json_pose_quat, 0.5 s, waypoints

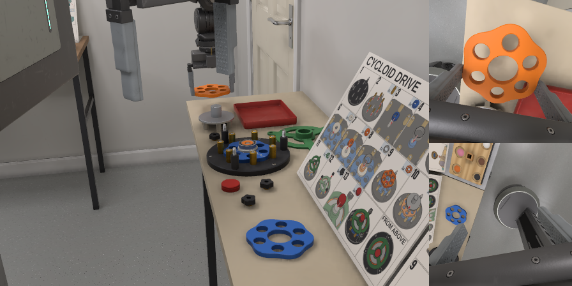R 394 -203 378, 0 0 -100, -66 -76 0, 110. L 292 778 65, 0 -1 -100, 97 24 0, 109. Base. Camera 491 -701 511, -12 91 -38, 99 11 -5
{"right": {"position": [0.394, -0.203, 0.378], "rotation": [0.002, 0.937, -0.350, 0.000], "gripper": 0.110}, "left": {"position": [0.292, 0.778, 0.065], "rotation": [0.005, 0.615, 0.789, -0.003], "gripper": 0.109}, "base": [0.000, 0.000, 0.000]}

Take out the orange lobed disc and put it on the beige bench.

{"right": {"position": [0.395, -0.203, 0.378]}, "left": {"position": [0.286, 0.799, 0.013], "rotation": [0.002, 0.616, 0.788, 0.000], "gripper": 0.070}}
